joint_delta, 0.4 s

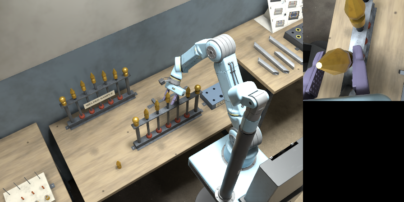R joints 6 34 12 113 27 67 23, 479 150 284, -24 67 -70, 94 34 0, 39. Torso joints 581. Base. Camera -380 672 1562, 55 -28 -79, -52 -85 -6

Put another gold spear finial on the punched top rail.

R510489496479471536506500 B500500500
